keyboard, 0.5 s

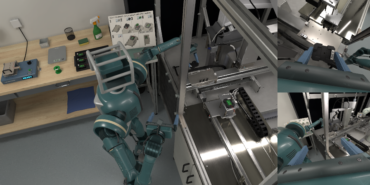R 38 936 587, 29 28 91, 95 -15 -26, 110. L 301 1257 1251, 32 79 -53, -86 0 -52, 70. Base. Camera 1368, -7 78 62, 100 9 0

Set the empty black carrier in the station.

L> d54 f17 s45 i4 e15 j2 x10
